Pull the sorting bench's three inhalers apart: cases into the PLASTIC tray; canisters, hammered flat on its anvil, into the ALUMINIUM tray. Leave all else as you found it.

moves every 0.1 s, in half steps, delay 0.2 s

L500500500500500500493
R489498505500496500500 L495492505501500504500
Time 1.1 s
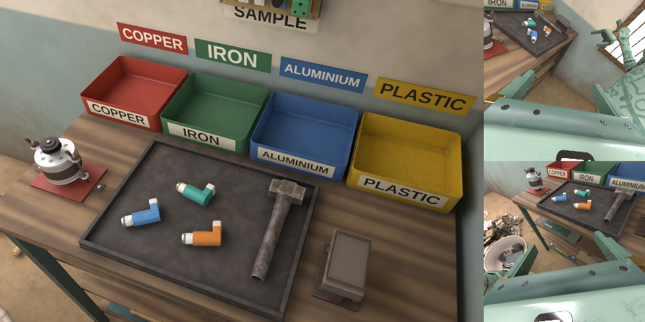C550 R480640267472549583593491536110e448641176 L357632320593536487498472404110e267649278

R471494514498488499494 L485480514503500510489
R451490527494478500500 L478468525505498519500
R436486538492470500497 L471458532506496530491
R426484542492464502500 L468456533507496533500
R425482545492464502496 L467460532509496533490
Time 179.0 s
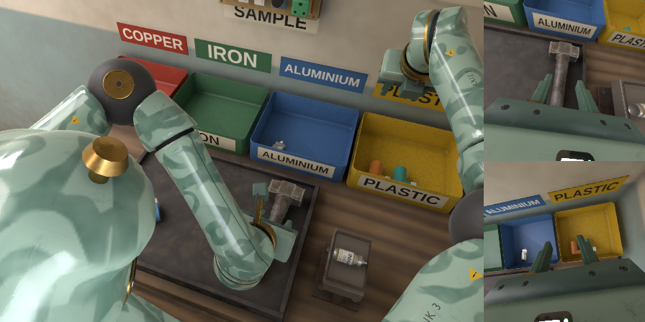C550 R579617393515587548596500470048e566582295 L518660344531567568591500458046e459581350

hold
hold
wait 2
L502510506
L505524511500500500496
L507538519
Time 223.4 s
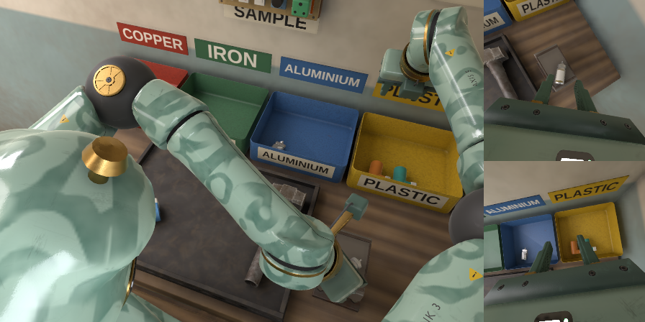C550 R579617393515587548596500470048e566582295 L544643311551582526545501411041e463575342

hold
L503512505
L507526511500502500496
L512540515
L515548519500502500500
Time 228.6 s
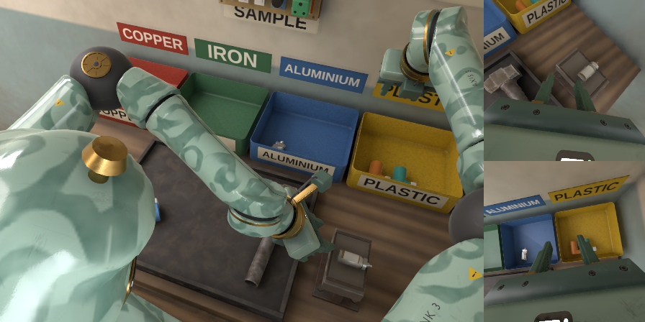C550 R579617393515587548596500471048e566582295 L539652330561577520529502404039e451582359

L472510518503466495503
L470510520503464495500
L468510521503464497500
L468512519505464497500e516490481
L468514519505464497500e520492476
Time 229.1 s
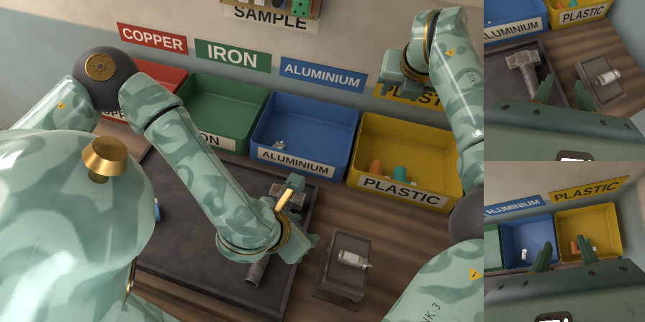C550 R579617393515587548596500470048e566582295 L531654335554573542559502419042e453580356

L466514519503464497500
L466514521503466495503
L466514519505466495500
L465512518505466495500
L473508514503472495500
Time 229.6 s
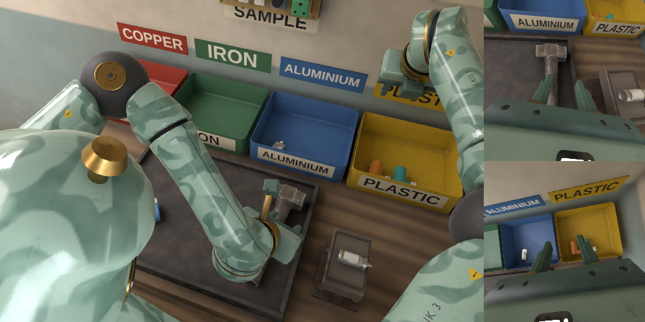C550 R579617393515587548596500470048e566582295 L522658341540569560582502443045e457579352

L480506510501482496500
L489504505501490498500
hold
hold
hold
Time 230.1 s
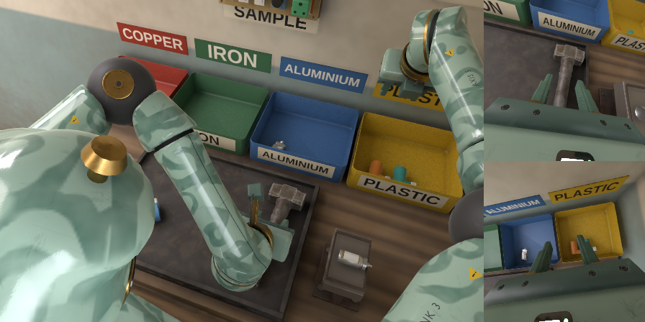C550 R578617393515587548596500470048e566582295 L516660344530566568592499460045e460580350

L502510501
L505524505499502502497
L509538510
L512546513500502500497
L510544516
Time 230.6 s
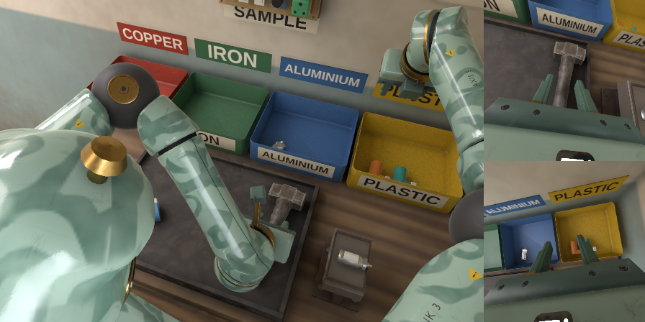C550 R579617393515587548596500470048e566582295 L518664345530567568591500459042e460582350

L509534518500502500500
L506522515
L505510509
L501504504
hold
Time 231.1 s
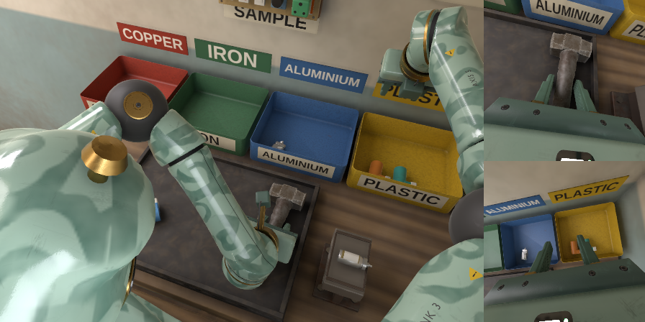C550 R579617393515587548596500470048e566582295 L520674350531567568591500458039e462590351

hold
L498498501500500500461
hold
hold
hold
hold
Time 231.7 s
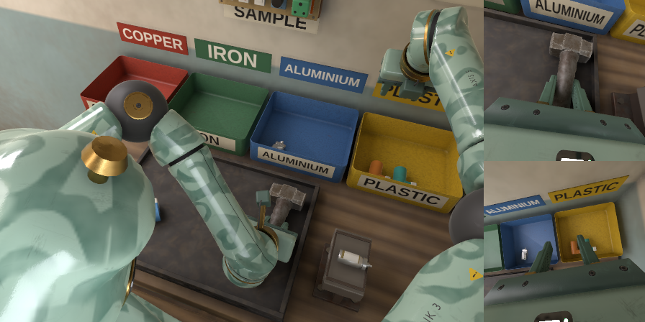C550 R579617393515587548596500470048e566582295 L520674350531567567591500458029e462591351

hold
L499476498
L501454496498504499500
L509434494492512492500
L511424487486522487500
L513434486484528488500
L514452490486530487500
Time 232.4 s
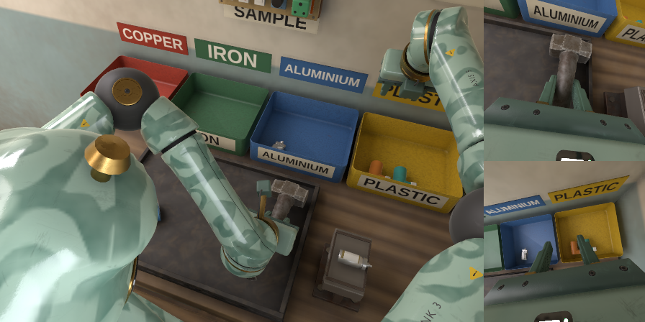C550 R579618393515587548596500471048e566582295 L521667349534571562589497454030e457586355

L512464493486530487500e446498537
L512468491486530487500e445502535
L510470489486528487500e451516532
L507472488485528490500e452520529
L505474486483528490500e449518528
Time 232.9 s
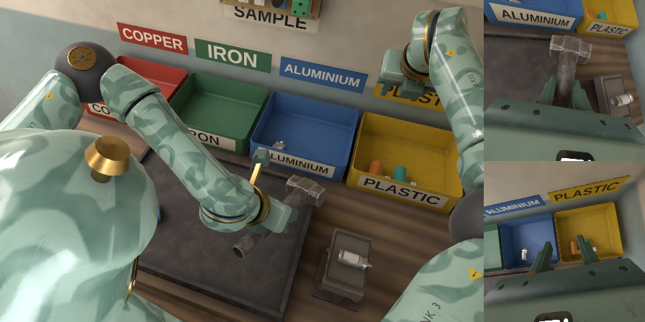C550 R579618393515587548596500471048e566582295 L524656346555576535571479433030e441584367

L503474487480528489500e452518523
L500476485478528489500e459516517
L500474485479526491500
L500474485479524491500
L500474484477524490500
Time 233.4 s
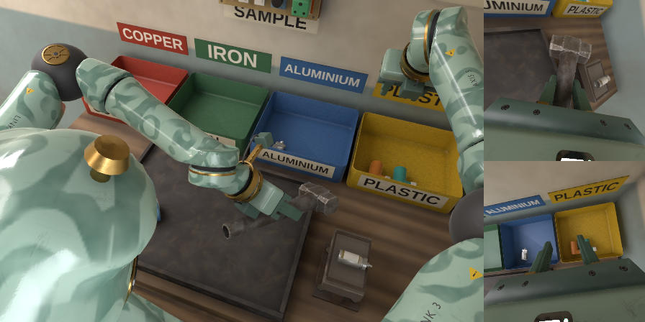C550 R579617393515587548596500471048e566582295 L526651343565576502549460423030e427589374

L498474484477522490500
L498472486477520490500
L500472485476520488500
L502470485474520488500
L502468485474518488500
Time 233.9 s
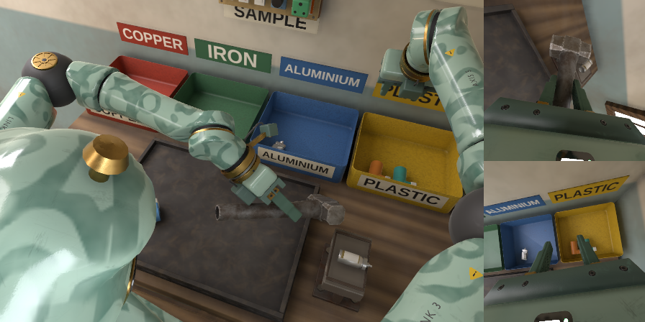C550 R579618393515587548596500471048e566582295 L525646338566569470529440426030e420596377

L504464482472520487500
L507460481472520487500
L509458481472518487500
L511454480471518485500
L515450477471518485500
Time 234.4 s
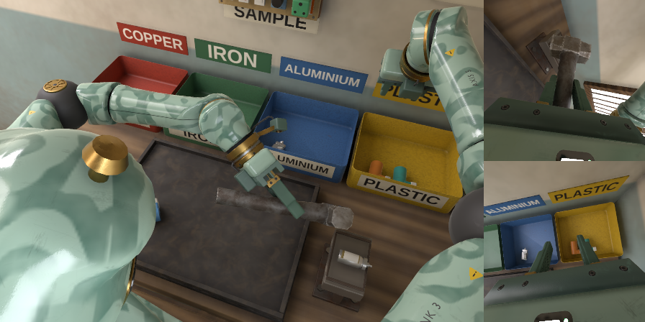C550 R579618393515587548596500470048e566582295 L526638334561552440510420441030e420611377

L518444474469518485500
L521438470469518485500
L522436467469516485500
L520438468470516487500
L514452476477514490500
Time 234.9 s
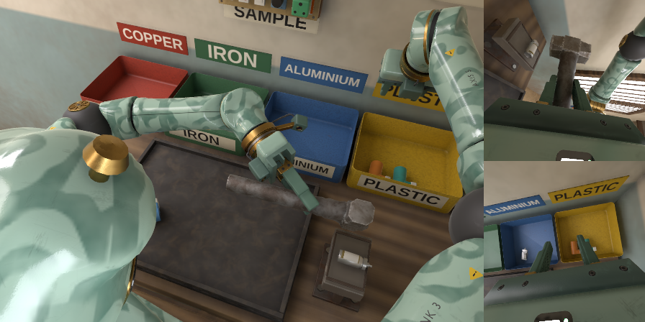C550 R579618393515587548596500470048e566582295 L531625328552526419491407465030e430620373

L508466483481510491500
L502482491487504491500
L499492496
hold
hold
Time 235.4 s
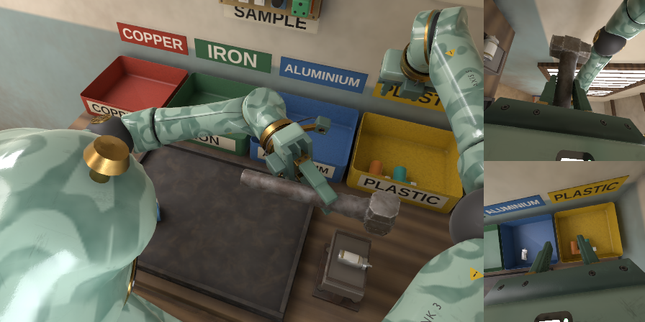C550 R579618393515587548596500470048e566582295 L535615323544506410482403485030e439624368

hold
hold
L491508506504496499500
L483524515511492501500
L474538528521488501500
L471546531527486501500
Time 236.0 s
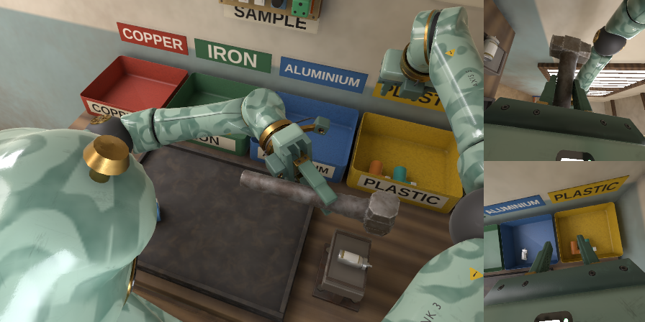C550 R579618393515587548596500470048e566582295 L535616323545507411482403483030e437624369

L477542529530484502500
L483534521529482501500
L488526518529482499500
L488524518529482501500
L491524519529482501500
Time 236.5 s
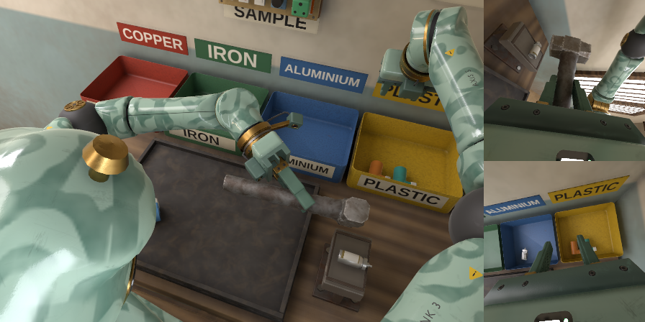C550 R579618393515587548596500471048e566582295 L529629331557532424492411456030e425620375

L492522517529482499500
L492522517527482499500
L493522519527480501500
L493524520528478503500
L493522520525480502500e499440498
